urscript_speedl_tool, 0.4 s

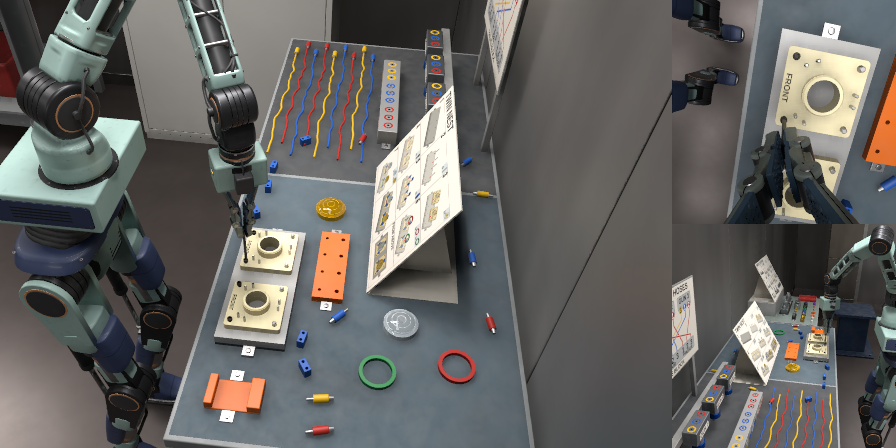R -146 858 860, 0 100 -1, 94 0 35, 4. Base. Camera 1001, 3 70 71, 100 -4 0

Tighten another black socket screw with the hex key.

speedl(in_tool([-0.001, -0.005, 0.001, 0.00, 0.01, -2.24]), a=5)
rq_move(255)
set_base([0.000, 0.000, 0.000])
